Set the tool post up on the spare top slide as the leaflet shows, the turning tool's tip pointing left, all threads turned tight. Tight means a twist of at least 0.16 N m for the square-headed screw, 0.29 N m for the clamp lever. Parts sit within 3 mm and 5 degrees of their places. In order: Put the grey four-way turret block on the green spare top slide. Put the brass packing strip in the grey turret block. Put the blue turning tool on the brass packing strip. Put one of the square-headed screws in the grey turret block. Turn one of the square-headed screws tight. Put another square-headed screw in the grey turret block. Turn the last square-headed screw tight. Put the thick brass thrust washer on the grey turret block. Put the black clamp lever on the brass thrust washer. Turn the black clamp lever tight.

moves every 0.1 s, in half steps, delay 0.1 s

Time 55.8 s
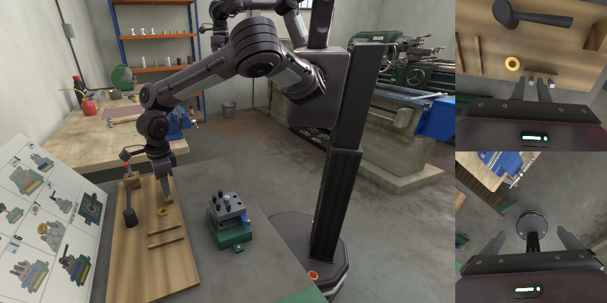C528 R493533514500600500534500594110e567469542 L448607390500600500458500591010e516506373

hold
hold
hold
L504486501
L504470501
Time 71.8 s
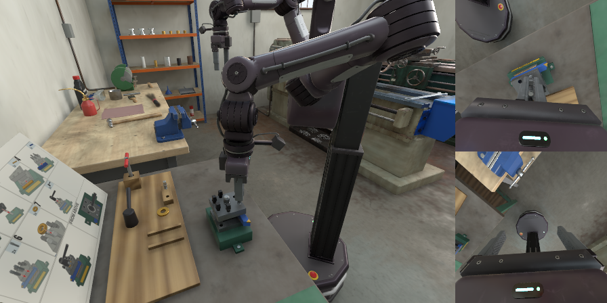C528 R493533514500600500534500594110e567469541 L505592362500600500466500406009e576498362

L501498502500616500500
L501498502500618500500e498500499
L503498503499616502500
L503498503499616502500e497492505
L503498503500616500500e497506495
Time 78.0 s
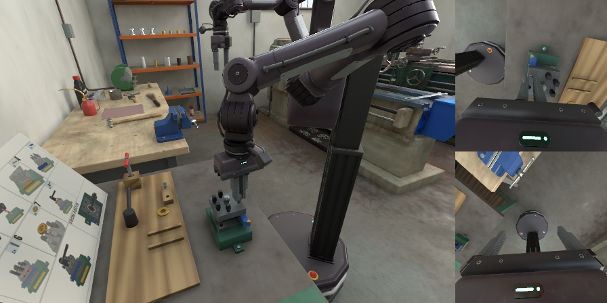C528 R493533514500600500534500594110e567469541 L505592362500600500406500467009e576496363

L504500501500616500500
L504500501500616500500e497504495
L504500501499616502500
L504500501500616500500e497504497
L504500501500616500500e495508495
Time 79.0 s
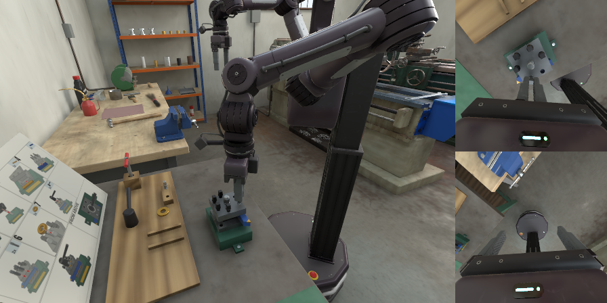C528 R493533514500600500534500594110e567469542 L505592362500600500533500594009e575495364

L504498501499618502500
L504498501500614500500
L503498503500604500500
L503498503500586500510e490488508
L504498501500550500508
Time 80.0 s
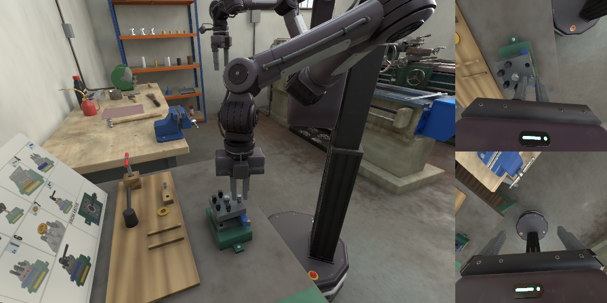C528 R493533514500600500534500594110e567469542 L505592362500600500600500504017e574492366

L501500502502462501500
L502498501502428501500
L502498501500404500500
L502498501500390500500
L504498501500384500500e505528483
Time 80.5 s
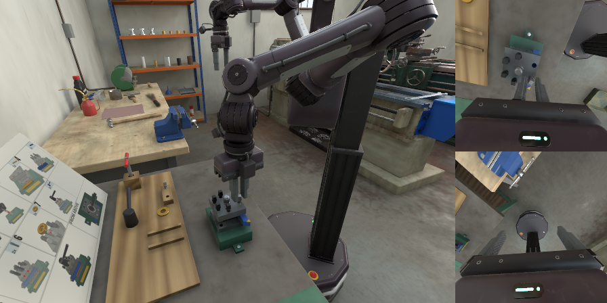C528 R493533514500600500534500594110e567469542 L505593362500600501574500568017e575496364

L502498501500382500500
L502498501500384500500
L504498501500384500500
L503498503500384500500
L501498502500384500500e494502498
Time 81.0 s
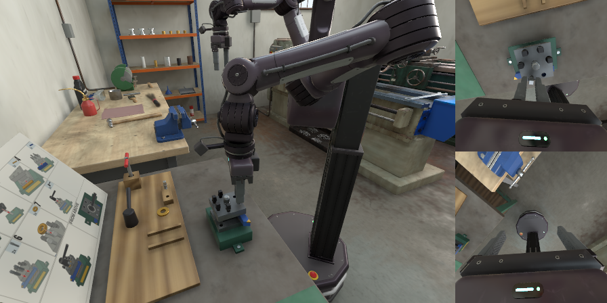C528 R493533514500600500534500594110e567469542 L505592362499600501481499598017e577501361

L502498501500384500500
L504498501500384500500
L502498501500384500500e494496500
L504498501500384500500
L503498503500384500500
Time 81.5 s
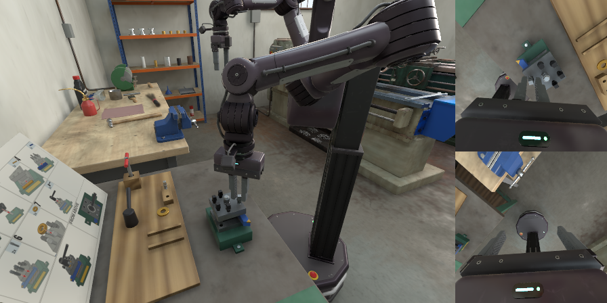C528 R493533514500600500534500594110e567469542 L505592362500600500403500526017e577502360

L501498502500384500500e493494502
L502498501500382500500
L504498501500384500500
L502498501502384501500e496496501
L502500501502386501500
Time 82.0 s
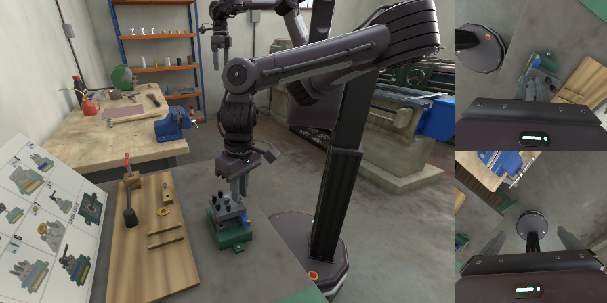C528 R493533514500600500534500594110e567469541 L505592362499600500435500424017e577503360

L504498501500396500500
L503498503500414500483e496502499
L504498501500450500500
hold
L502498501500498500500
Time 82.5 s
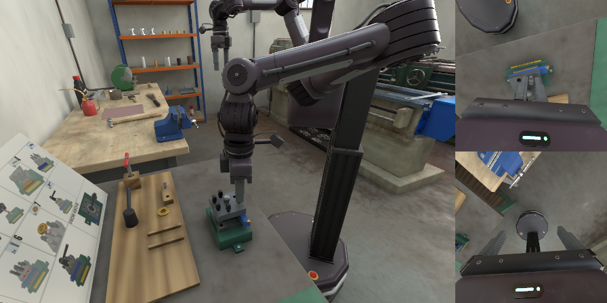C528 R493533514500600500534500594110e567469541 L505592362500600500504500400009e577502360

hold
hold
L501498502500506500500
L501498502500538500500
L502498501500572500500
L501498502500596500500
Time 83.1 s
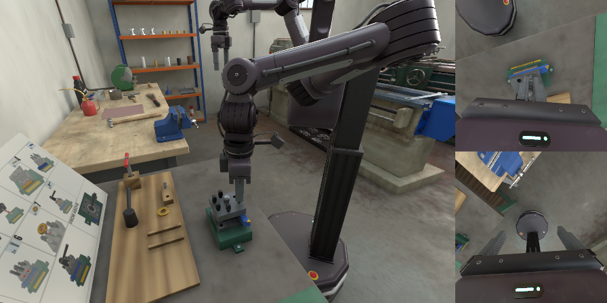C528 R493533514500600500534500594110e567469541 L505592362500600500491500400009e577501360

L501498502500610500500
L501498502500616500500
L501498502500616500500
L503498503500616500500e496496501
L503498503500616500500
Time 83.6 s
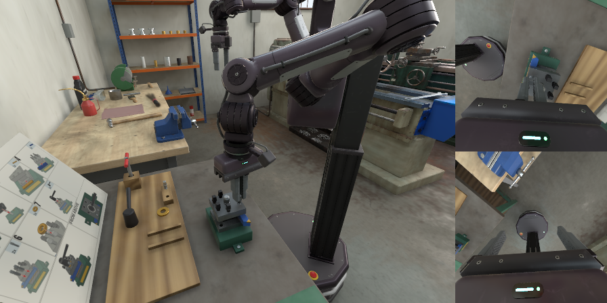C528 R493533514500600500534500594110e567469541 L505593362500600500410500456009e575496364

L503498503500616500500e499500498
L503498503499616502500e499508496
L503498503500618500500
L503498503500618500500e497506495
L503498503500616500500
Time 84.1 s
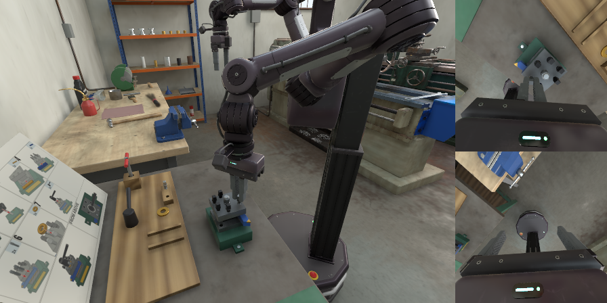C528 R493533514500600500534500594110e567469542 L505593362500600500422500563009e575495364

L503498503500616500500e498500499
L504498501500616500500e500510494
L504498501500616500500
L504498501500616500500e496496501
L504498501500616500500e499506496
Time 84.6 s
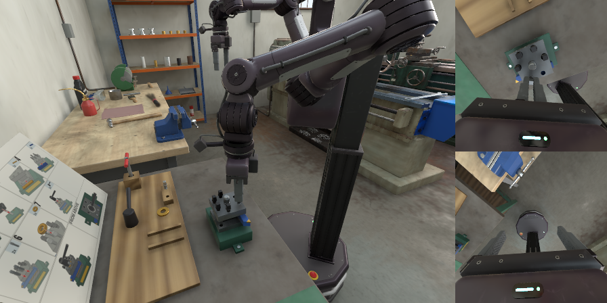C528 R493533514500600500534500594110e567469541 L505593362500600500523500597009e575495364

L504498501500616500500
L504498501500614500500e497504495
L504498501500604500500
L504498501500586500510e496496501
L504498501500550500508
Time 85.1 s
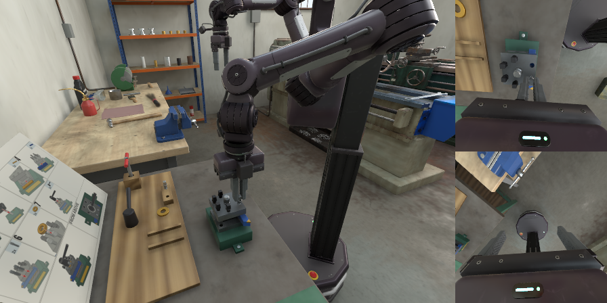C528 R493533514500600500534500594110e567469542 L505593362500600500598500518009e575495364

L504498501500516500500
hold
hold
hold
hold
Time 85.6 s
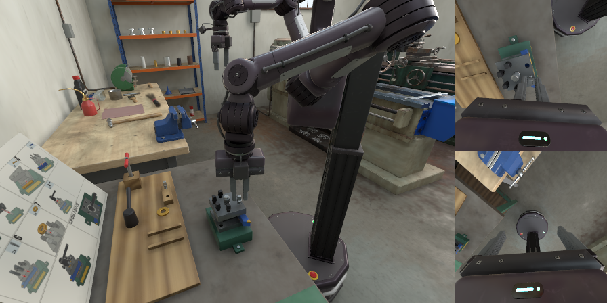C528 R493533514500600500534500594110e567469541 L505593362500600500600500504017e575495364

hold
L502498501500476500500
L502498501500446500500
L502498501500418500500
L502498501500396500500
L504498501500386500500e504526485
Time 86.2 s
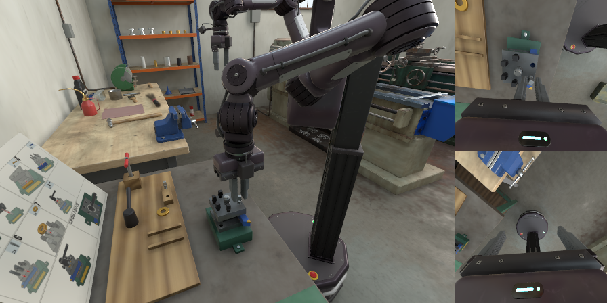C528 R493533514500600500534500594110e567469541 L505593362500600500587500550017e575497363

L503498503500384500500
L501500502500384500500
L502500501500384500500e497502497
L504498501500382500500
L504498501500382500500
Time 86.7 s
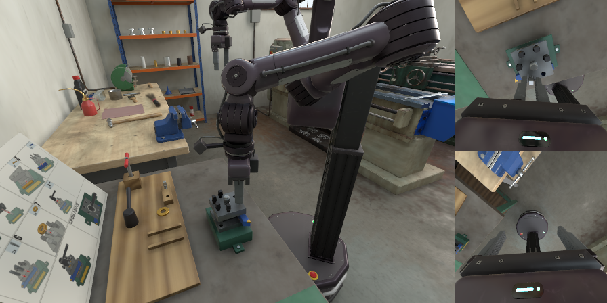C528 R493533514500600500534500594110e567469542 L505593362500600500481499598017e577502360

L501498502500384500500e496498501
L502498501500384500500
L504498501500384500500
L503498503500388500500e495492503
L504498501500410500500
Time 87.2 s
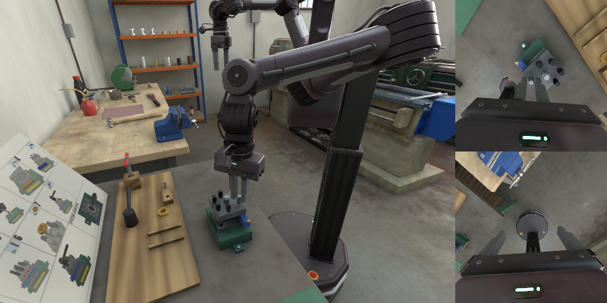C528 R493533514500600500534500594110e567469541 L505593362499600500404499527017e577502360

L502498501500434500483
L501498502500464500500
hold
hold
hold
hold
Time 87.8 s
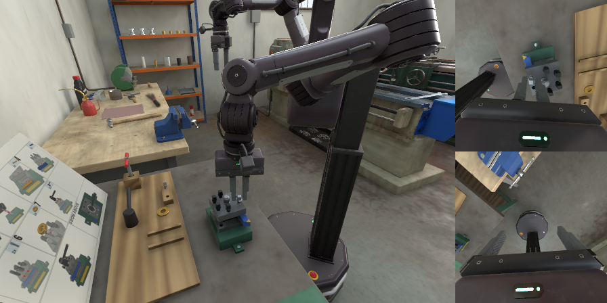C528 R493533514500600500534500594110e567469542 L505593362500600500400500496017e577502360

hold
hold
hold
hold
L504498501500506500500
L504498501500540500500
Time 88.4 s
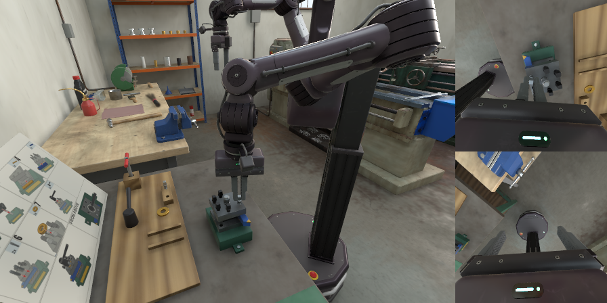C528 R493533514500600500534500594110e567469542 L505593362500600500400500497009e577502360

L504498501500578500500
L502498501500602500500
L502498501500612500500
L502498501499616502500
L502498501499616502500e493482511
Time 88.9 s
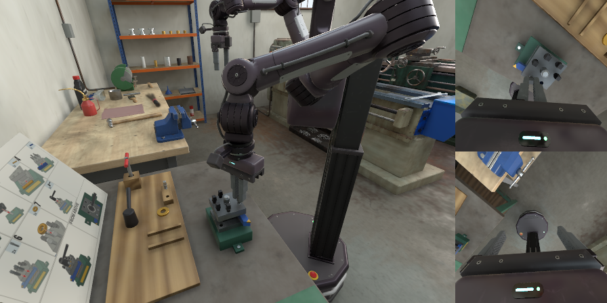C528 R493533514500600500534500594110e567469542 L505593362500600500432500573009e576498362

L502498501498616501500e496500499
L502498501498616501500
L502498501500610500500e496502499
L501498502500604500500e497510495
L501498502500596500500
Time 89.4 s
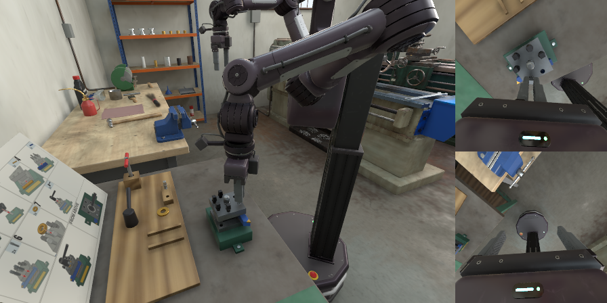C528 R493533514500600500534500594110e567469541 L505593362500600500542500591009e575496363

L501498502500586500500e493492502
L501498502500574500500e498510491
L501498502500564500500
L503498503500554500500
L503498503500546500500
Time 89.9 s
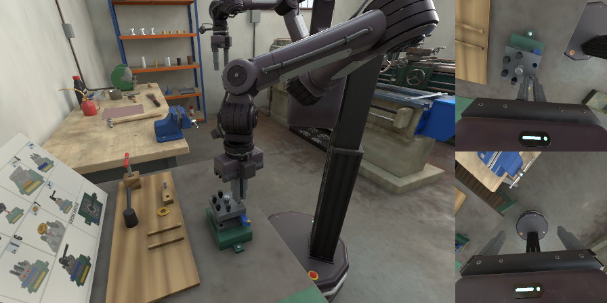C528 R493533514500600500534500594110e567469542 L505593362500600500588500548009e575496363

L503498503500538500500e498500499
L503498503500530500500
L503498503500526500500
L503498503500522500500
L503498503500518500500
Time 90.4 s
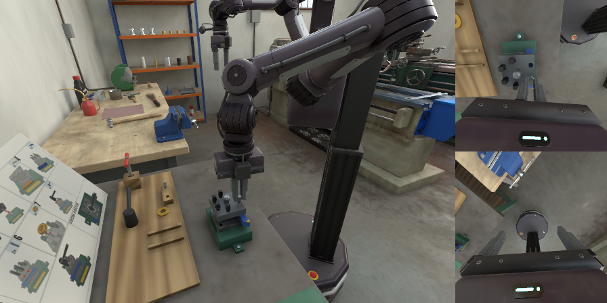C528 R493533514500600500534500594110e567469542 L505593362500600500598500519010e575495364

L504498501500514500500
L504498501500510500500
hold
hold
L504498501500500500510
L504498501500500500508
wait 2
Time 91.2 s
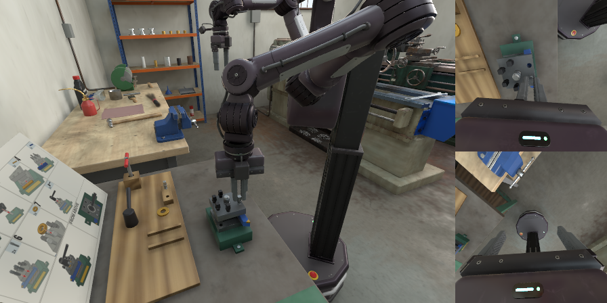C528 R493533514500600500534500594110e567469542 L505593362500600500599500512010e575494364

hold
hold
L501496502500502500507
L501486502
L499474502500498500500
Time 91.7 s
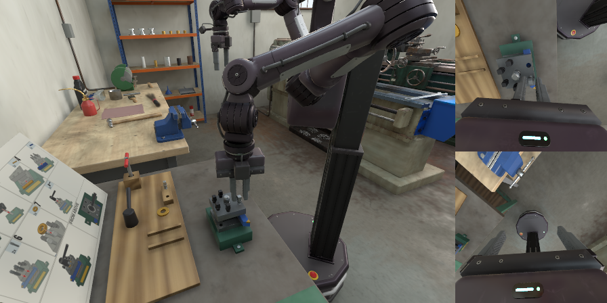C528 R493533514500600500534500594110e567469541 L505592362500600500599500511018e575494365

L487474511499486502500
L469480523499470502500
L442488540500448500500
L417496554502428501500e411520476
L405500561502418501500e394504494
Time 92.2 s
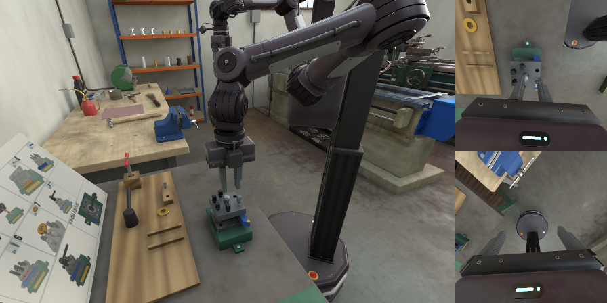C528 R494533514500600500534500594110e567469541 L497587367500600500594501534025e569495363

L404498565500414500500e389494512
L405498568500414500500e390504516
L408498566499414502500e394520515
L412496559499418502500e400518525
L415496556499422502500e408494548
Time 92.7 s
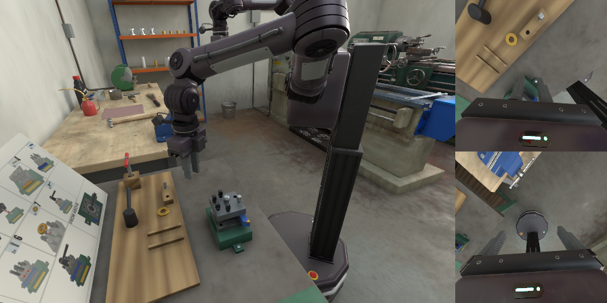C528 R493533514500600500534500594110e567469542 L467588386500600500532500595025e534498366

L414500558499424502500e413488560
L416502558499426502500e415498562
L436520547501442502500e431510548
L463548529501466502500e451522526
L485552510499484502500
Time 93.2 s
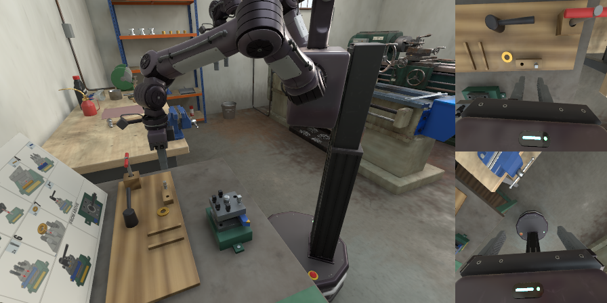C528 R493533514500600500534500594110e567469542 L446592400501600500469500595025e514499379

L498536501
L504518501
hold
hold
hold
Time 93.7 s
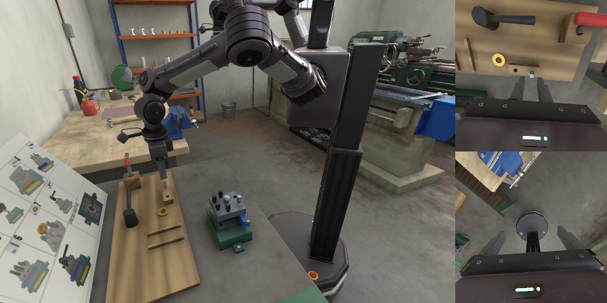C528 R493533514500600500534500594110e567469542 L445599401500600500465500594025e512501379

hold
hold
L502498501500498500500
L502504501500492500500
L501514502500488500500
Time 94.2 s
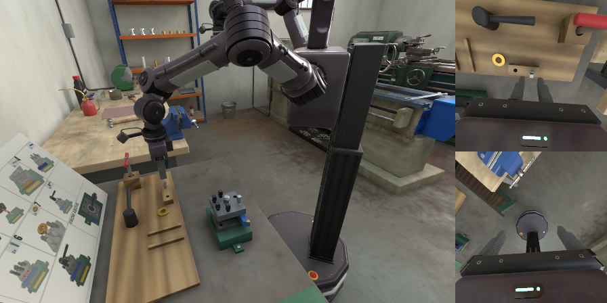C528 R493533514500600500534500594110e567469542 L444599401500600500464500593025e512501379

L501526502500490500500
L502534501
L504528501
L504514501
hold
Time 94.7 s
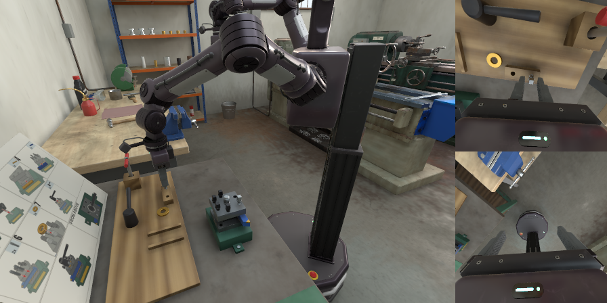C528 R493533514500600500534500594110e567469542 L444607401500600500458500591025e510504379

hold
L504498501499500502474
hold
hold
hold
